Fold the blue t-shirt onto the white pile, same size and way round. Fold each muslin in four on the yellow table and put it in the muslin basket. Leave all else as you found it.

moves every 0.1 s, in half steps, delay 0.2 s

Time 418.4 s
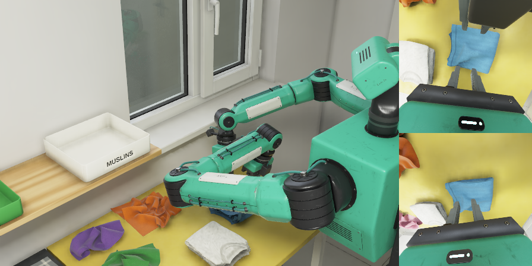C529 R525756624503597475566517573028e610678654 L543755607475597501566517573028e489707541

R524502520488500508500 L520502522490500510500e536454553
R522504521490500510500 L522504521492500510500e538458549
R521506520490500510500 L521506520492500510500e542462547
R521508520488500508500 L518508519491500508500e541464542
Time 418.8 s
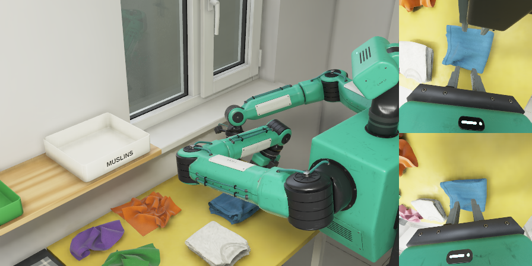C529 R531757629497594467564527572028e621681659 L548756613467594493564528571028e497697553

R520510518490500507500 L516508520491500508500e540466538
R519512516490500507500 L515510519491500508500e545474537
R517510515490500507500 L516510516493500507500
R517510515493500507500 L515510514495500506500
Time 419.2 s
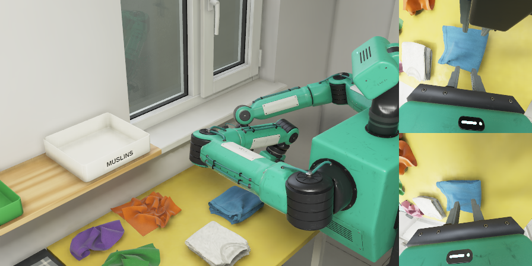C529 R535759634491591460562537569028e630685662 L552758617461591486562537569028e506688563

R515512511495500506500 L513512513495500506500
R512512511493500505500 L513510513495502506500
R511510509493500505500 L512510511495502506500
R511510509495500506500 L511510509496500505500
